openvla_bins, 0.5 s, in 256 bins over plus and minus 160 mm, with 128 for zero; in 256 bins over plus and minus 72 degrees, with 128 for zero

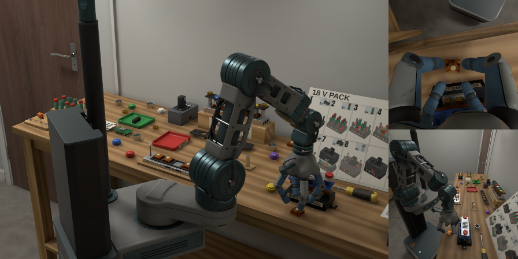R 318 211 1570, 0 92 40, -1 -40 92, 53, tips 0 -36 156, 35 0 156, 0 35 156, -35 0 156. Base. Camera 875, 0 -92 -40

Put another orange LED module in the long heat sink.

128 138 132 128 129 128 88 128 126 128 131 128 129 128 131 129 125 128 129 128 128 128
